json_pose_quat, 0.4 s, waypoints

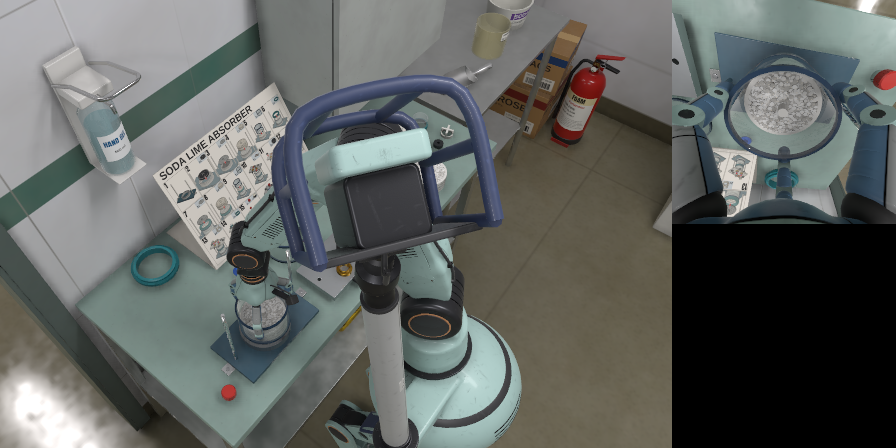R 293 158 114, 0 -1 -100, 36 93 -1, 113, tips 0 -66 147, 56 32 147, -55 32 147. Base. Camera -225 551 1283, 37 -47 -80, -78 -62 0
{"arm": {"position": [0.293, 0.158, 0.114], "rotation": [0.001, 0.181, 0.983, -0.004], "gripper": 0.113, "thumb": [0.000, -0.066, 0.147], "index": [0.056, 0.032, 0.147], "middle": [-0.055, 0.032, 0.147]}, "base": [0.000, 0.000, 0.000]}

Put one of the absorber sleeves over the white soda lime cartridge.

{"arm": {"position": [0.293, 0.158, 0.104], "rotation": [0.002, 0.181, 0.983, -0.003], "gripper": 0.098, "thumb": [0.000, -0.048, 0.148], "index": [0.033, 0.021, 0.147], "middle": [-0.031, 0.018, 0.146]}}
